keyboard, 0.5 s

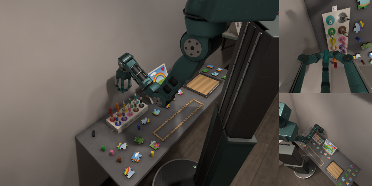R -151 674 857, -20 98 -6, 10 -4 -99, 11, tips 0 -13 152, 13 8 152, -11 6 152. Base. Camera 873, -4 64 77, 100 7 0

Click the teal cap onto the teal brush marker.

> d62 f20 w33 i1 l3 x10 thumb 1 1 0
